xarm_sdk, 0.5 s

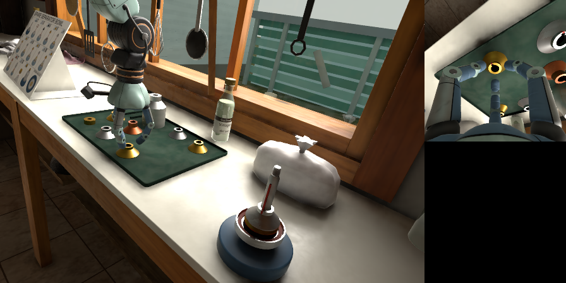R 354 191 46, 0 0 -100, 49 87 0, 39, tips 0 -27 147, 24 13 147, -24 13 147. Base. Camera 326 -442 351, 34 84 -41, 94 -30 16
arm.set_servo_cartesian([353.7, 191.4, 45.7, -179.9, 0.0, 150.9])
arm.set_gripper_position(231)
arm.move_thumb(0.0, -27.4, 147.0)
arm.move_index(24.0, 13.4, 147.4)
arm.move_middle(-23.6, 13.5, 146.9)
base.move(0.0, 0.0, 0.0)

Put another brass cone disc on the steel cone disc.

arm.set_servo_cartesian([354.1, 190.5, 29.1, -179.9, 0.0, 151.4])
arm.set_gripper_position(213)
arm.move_thumb(0.0, -24.4, 147.0)
arm.move_index(21.0, 11.9, 147.3)
arm.move_middle(-21.1, 12.0, 146.9)
